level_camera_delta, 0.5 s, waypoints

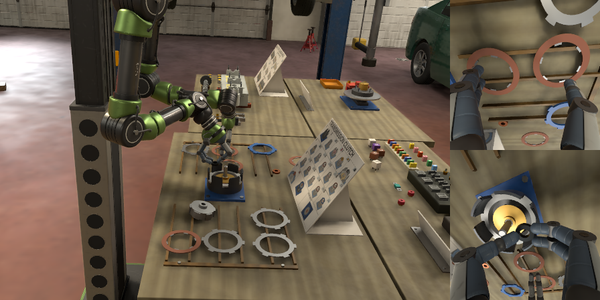R -1 719 1537, 7 100 -2, -97 8 24, 17, tips 0 -17 128, 12 16 130, -12 17 130. L 48 759 1803, 0 100 0, 14 0 99, 126, tips 0 76 145, 12 -74 147, -12 -74 146. Base. Camera 1650, 2 40 92, 100 -5 0

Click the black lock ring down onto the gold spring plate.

R541493495499500498485t500511494i500492496m500491496 L500500500t500500500i500500500m500500500 B500500500
